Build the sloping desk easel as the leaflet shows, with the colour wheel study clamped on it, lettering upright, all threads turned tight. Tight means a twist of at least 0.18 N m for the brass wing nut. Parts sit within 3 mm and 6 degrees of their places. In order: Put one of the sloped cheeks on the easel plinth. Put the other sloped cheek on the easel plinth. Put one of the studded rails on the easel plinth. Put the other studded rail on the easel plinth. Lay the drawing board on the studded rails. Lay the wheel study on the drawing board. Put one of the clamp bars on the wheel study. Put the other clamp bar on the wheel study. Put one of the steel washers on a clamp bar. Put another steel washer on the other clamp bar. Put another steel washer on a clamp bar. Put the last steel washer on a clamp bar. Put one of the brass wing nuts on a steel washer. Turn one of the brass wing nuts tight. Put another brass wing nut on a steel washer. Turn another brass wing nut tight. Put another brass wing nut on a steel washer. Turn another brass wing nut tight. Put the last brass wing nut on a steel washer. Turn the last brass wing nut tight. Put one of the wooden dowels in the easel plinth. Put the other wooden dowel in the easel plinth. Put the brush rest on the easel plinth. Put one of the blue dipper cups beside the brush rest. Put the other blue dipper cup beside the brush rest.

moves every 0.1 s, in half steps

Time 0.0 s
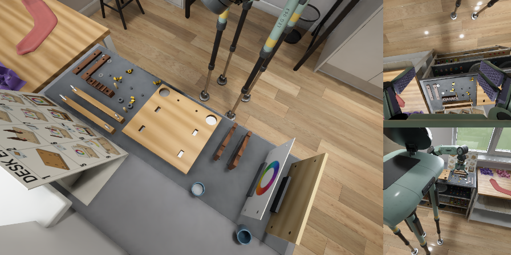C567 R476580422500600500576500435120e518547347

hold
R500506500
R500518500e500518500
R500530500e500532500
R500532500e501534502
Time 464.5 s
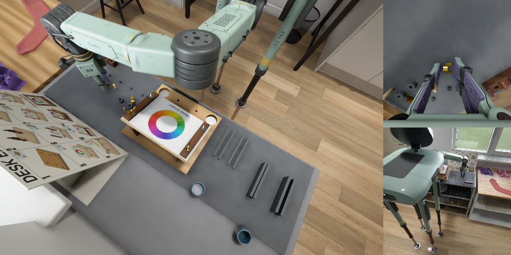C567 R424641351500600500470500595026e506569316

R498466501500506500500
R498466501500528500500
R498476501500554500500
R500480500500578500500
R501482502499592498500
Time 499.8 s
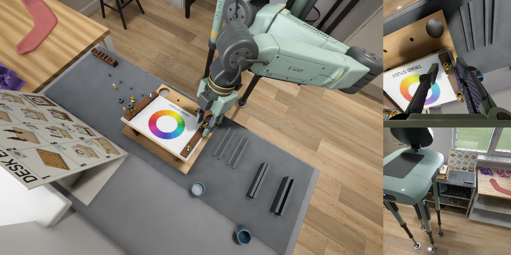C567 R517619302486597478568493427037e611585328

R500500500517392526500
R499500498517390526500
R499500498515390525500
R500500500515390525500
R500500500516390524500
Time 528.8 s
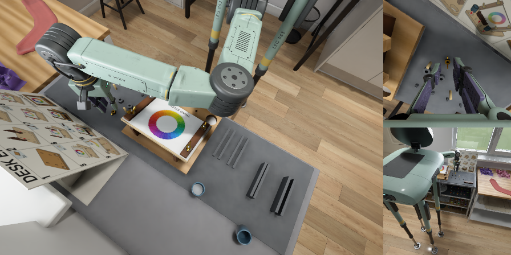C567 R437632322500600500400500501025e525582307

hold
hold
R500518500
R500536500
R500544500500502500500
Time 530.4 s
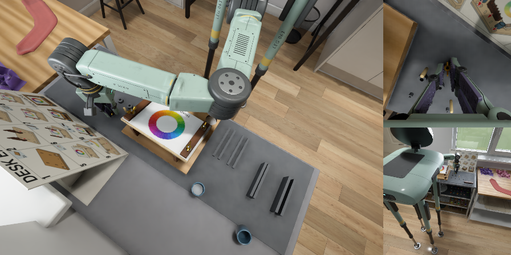C567 R437641323500600500400500502012e525586306

hold
R500498500
R502480499
R507458502499500503500
R530438507495500504500
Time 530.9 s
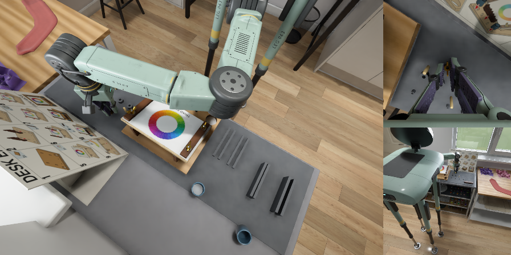C567 R437636323499600500400499502011e526583306

R558432515491500505500
R583424521488500508500
R595422525484500509500e589462494
R599422526484500509500e595460500
R602422527484500509500e595454508
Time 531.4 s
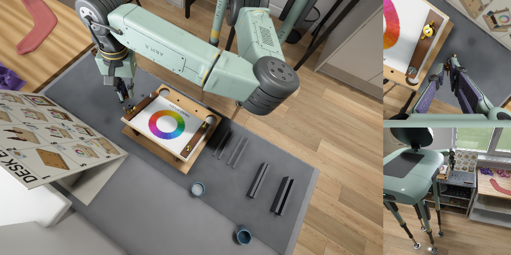C567 R458617328491599487400491503011e547573305

R595428525487500506500e595432521
R583440523489500504500e589434525
R556474511492500503500e558472516
R528508501e531502504
R508518497e510508499
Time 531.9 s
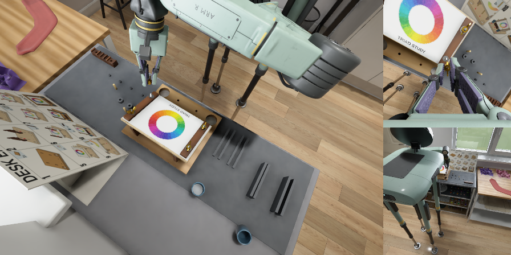C567 R475607332486597478401486504011e565563309

Re502502499
hold
hold
R499516496
R497532492
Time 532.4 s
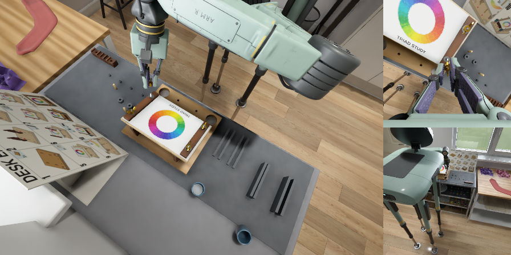C567 R475609332486597478401487504011e565564309

R496538493
R496534493
R496526495
R499516496
R499512498
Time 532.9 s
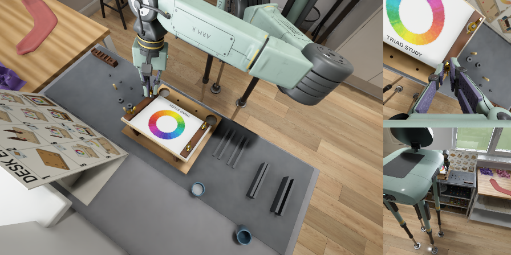C567 R474616330486597478401487504011e565567308

R499512496
R499514496
R499514496
R499510498
hold
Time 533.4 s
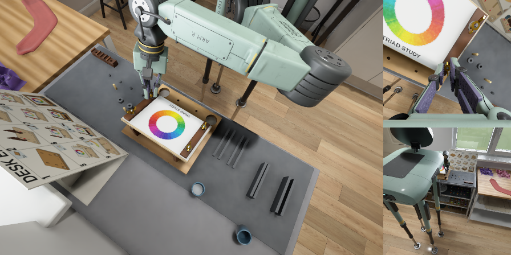C567 R474619330486597478401487504011e565568307

hold
R499506498492544490500
R499506498487588481500e497516497
R499504498485608475500
R499504498485610473500
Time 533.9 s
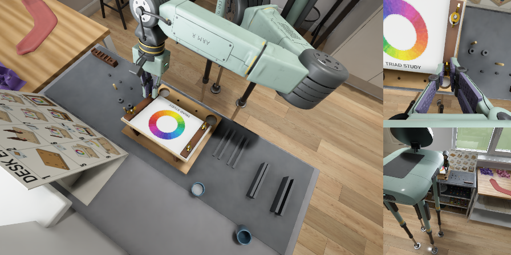C567 R474619329486597478414499551011e565570307

R499504498483610474500
R497504499483610474500
R497504499485610475500e497514497
R497504499485612473500
R499504498483614474500
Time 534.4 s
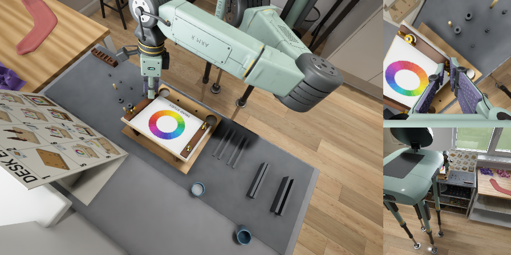C567 R474619329486597478498522598011e564572306

R500504500484610476500e495516497
R498504501485612473500
R498504501485612473500
R498504501483612474500
R500504500483612474500
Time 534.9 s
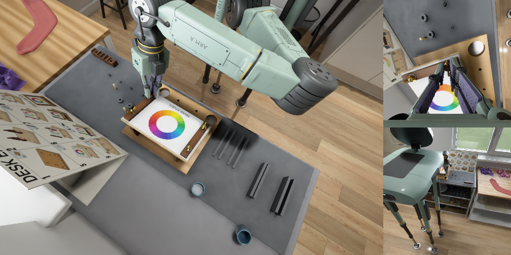C567 R474619329486596478583524550011e564575306

R500504500485610473500
R500504500485612473500
R500504500483610474500e495512497
R500504500483614474500
R500504500485612473500
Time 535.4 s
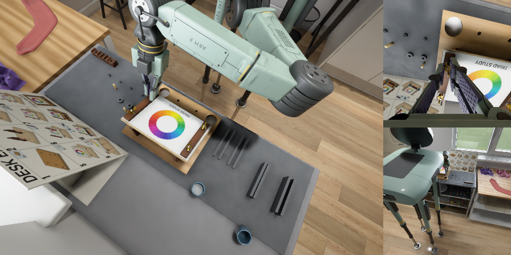C567 R474619330486596478589503454011e563576305

R500504500485610473500e508472506
R500504500483610474500
R500504500483612474500
R500504500485610475500
R500504500486602477500
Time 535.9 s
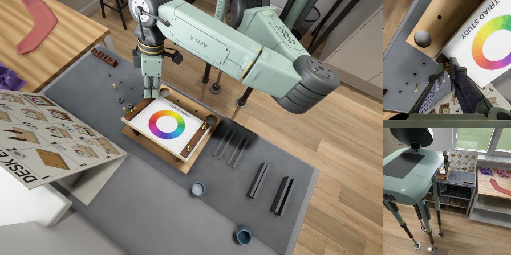C567 R474619330486597478509479403011e564574306

R500504500491568484500
R500504500496528493500
hold
hold
R500504500500502500526
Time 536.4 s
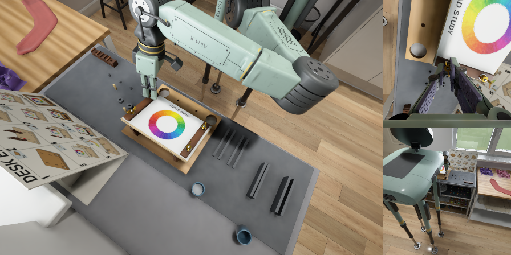C567 R474619330486596478479475405011e564574306

hold
hold
hold
hold
hold
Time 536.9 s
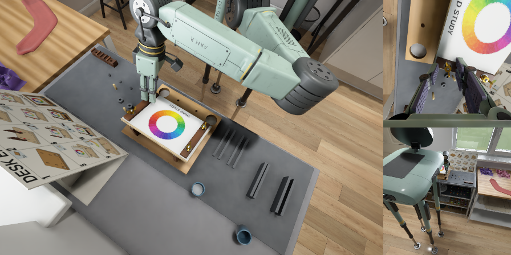C567 R474620330486596478478475406037e564574306

R500500500501492502500
R499500498508454510500
R499500498513414519500
R500500500516392524500
R500500500516390524500
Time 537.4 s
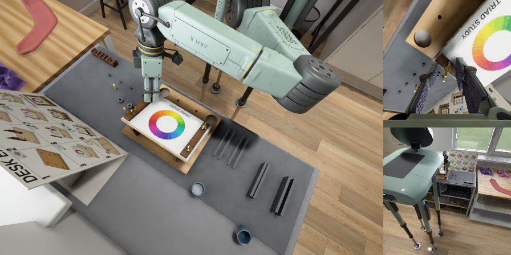C567 R474620330486597478530483406037e564573306

R500500500516390524500
R499500498515388527500e501494502
R500500500515388527500
R500500500517388526500
R499500498516390524500
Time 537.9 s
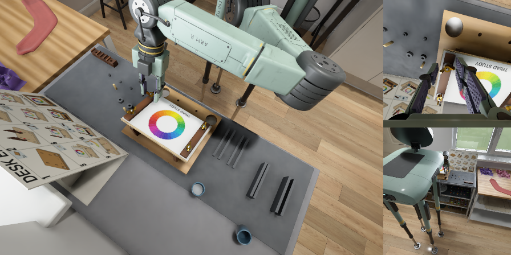C567 R474620330486596478596508475037e565570307

R499498498516390524500
R500498500515390527500
R500500500515390527500
R500502500517388526500e505492503
R502500499517388526500
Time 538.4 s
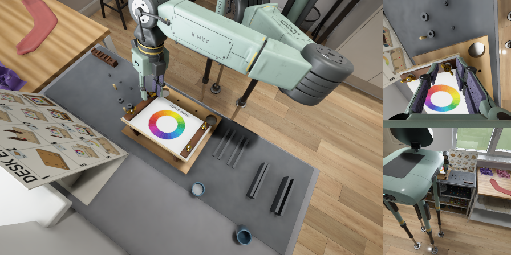C567 R474620329486597478568526568037e565567308

R502500499517388526500
R500500500516390524500
R500500500516388524500e501490502
R500500500515390525500
R503500501515390527500
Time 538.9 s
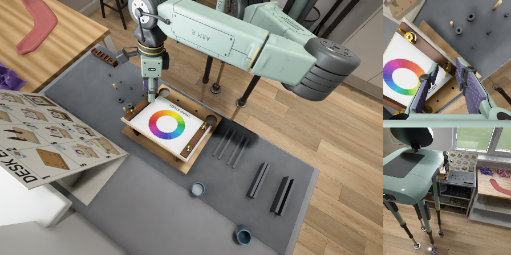C567 R474620329486597478472518594037e566564309

R501500502515390527500
R500500500517390526500
R500500500517388526500
R500500500517388526500
R501500502516388524500e499488504
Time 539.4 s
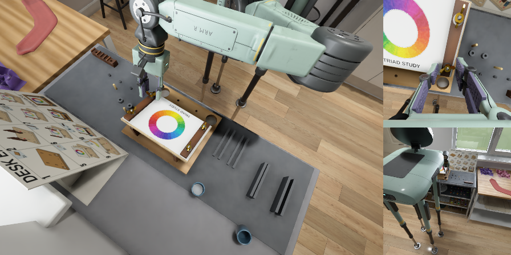C567 R474620329486596478404492526037e567559311

R501500502516390524500e496518493
R500500500517390526500e499524492
R500500500517390526500
R498500501514396523500
R498500501509432514500e496492501
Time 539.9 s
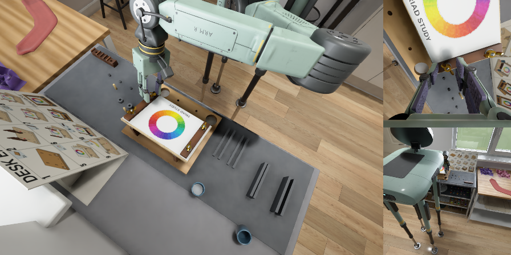C567 R474620330486596478429475434037e567560310

R500500500504474505500
hold
R500500500500500500500
hold
R500502500500500500463
